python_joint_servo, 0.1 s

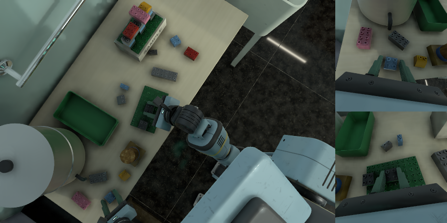R joints 41 -13 1 123 -2 -87 165, 550 -186 28, 69 13 -72, 19 -98 0, 30. L joints 105 52 -101 129 -160 63 79, 507 162 23, 67 -22 -71, -31 -95 0, 45. Torso joints 310. Base. Camera 431 -139 1014, 6 -7 -100, -86 -51 -1
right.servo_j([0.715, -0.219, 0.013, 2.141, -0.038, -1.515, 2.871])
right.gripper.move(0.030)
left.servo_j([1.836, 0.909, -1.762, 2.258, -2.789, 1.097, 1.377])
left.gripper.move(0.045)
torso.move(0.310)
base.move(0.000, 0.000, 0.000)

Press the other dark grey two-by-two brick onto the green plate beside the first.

right.servo_j([0.713, -0.220, 0.013, 2.140, -0.039, -1.511, 2.870])
right.gripper.move(0.000)
left.servo_j([1.829, 0.907, -1.763, 2.255, -2.797, 1.096, 1.381])
